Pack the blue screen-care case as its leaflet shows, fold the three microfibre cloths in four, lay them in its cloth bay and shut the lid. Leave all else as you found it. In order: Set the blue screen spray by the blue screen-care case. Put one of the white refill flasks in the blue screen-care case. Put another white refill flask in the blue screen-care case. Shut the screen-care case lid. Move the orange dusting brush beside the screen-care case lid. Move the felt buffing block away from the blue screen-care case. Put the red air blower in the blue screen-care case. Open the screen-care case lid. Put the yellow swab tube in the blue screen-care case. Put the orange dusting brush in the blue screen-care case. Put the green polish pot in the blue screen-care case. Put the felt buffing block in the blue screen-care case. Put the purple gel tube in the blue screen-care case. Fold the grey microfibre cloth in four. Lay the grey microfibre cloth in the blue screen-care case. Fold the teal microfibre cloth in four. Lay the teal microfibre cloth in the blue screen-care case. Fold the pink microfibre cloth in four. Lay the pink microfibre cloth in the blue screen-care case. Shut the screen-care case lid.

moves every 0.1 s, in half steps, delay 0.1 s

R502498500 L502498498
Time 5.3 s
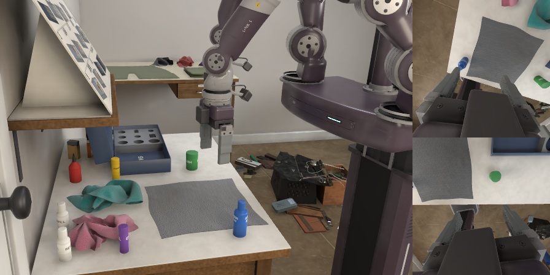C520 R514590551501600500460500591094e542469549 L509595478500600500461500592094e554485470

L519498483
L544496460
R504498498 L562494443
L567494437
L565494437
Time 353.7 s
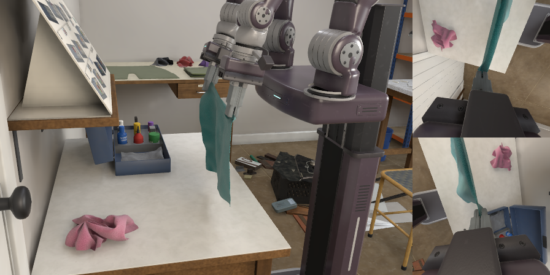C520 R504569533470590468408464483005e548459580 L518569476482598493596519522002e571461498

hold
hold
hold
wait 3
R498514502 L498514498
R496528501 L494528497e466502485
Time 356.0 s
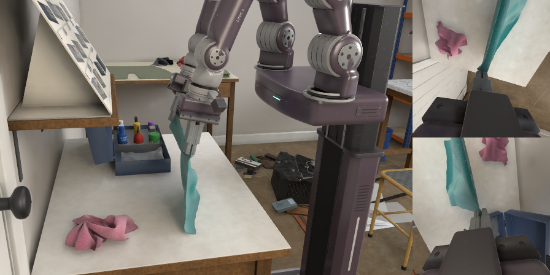C520 R479592527467590473410461482005e525478565 L493592470480598493595521522002e540476487

R460530495500502502500 L461530491497500504500
R461530493502502502500 L463530491497500504500
R462530495501502504500 L463528491497500504500
R464530495 L465528491497500504500
R466530496497502504500 L467528492497500506500
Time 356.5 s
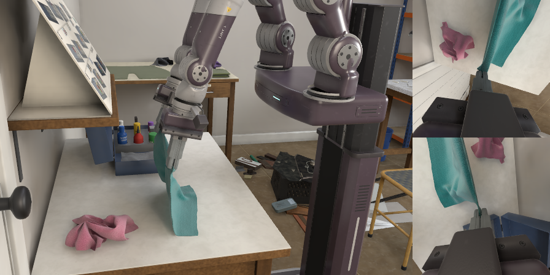C520 R469600525465590474410460482005e517486561 L482600468477597492595524522002e531484484

R466530496497500504500 L467528492
R466530496499500506500 L465528491499500504500
R466532496 L465530491497500504500
R466532496499502504500 L467530490497500504500
R466530496497502506500 L467530492497500504500
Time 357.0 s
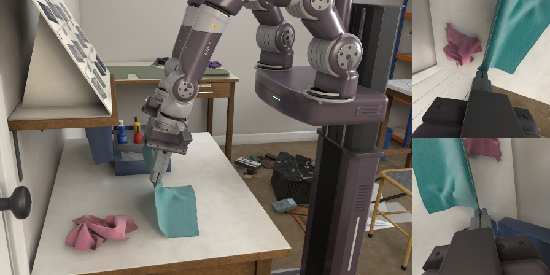C520 R460608523463589474411458483005e510495558 L473608466474596491594527522002e524493482

R468528496 L469526492497500504500
R480518499 L480516495
Re533542527
R501498504500500502500 L500496498500500502500
hold
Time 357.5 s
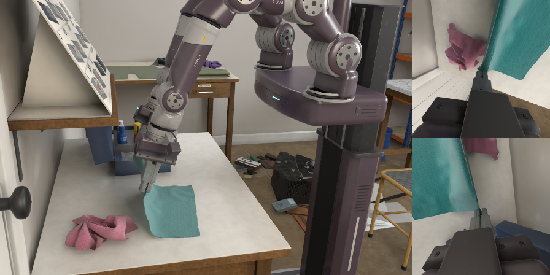C520 R454613522461588473412456484005e506502557 L468613464473596491593528521002e520500481

hold
L500498500
R500500502
hold
hold
hold
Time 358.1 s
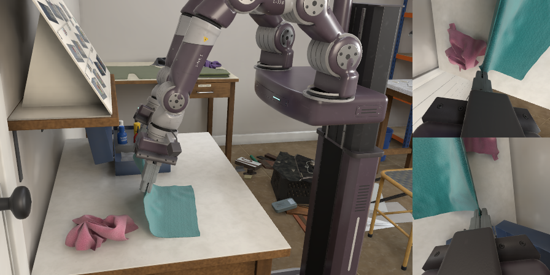C520 R454613522461588473412456483005e506502557 L468613464473596491593529522002e520500481

hold
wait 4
R518504504498500500500 L513506496
R534508504 L523514491498500498500
R542510506498500500500 L529518492499500496500
R542512506498500500500 L531518496
